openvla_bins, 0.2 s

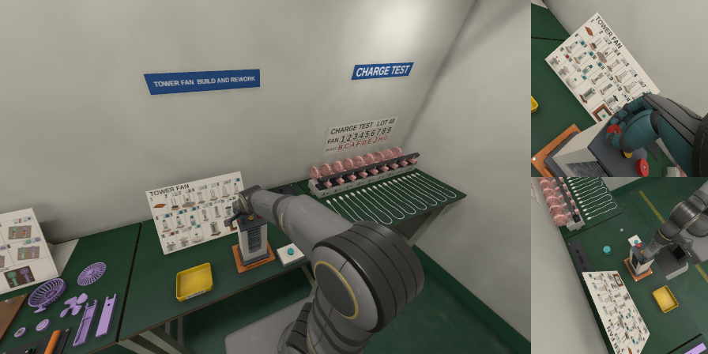R -93 158 657, 1 80 60, -46 -52 71, 13, tips 14 25 104, 20 49 105, 5 51 105. Base. Camera 775, 0 -80 -60

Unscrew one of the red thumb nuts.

129 128 128 127 89 96 0 128 128 128 128 128 128 128 128 128 128 128 128
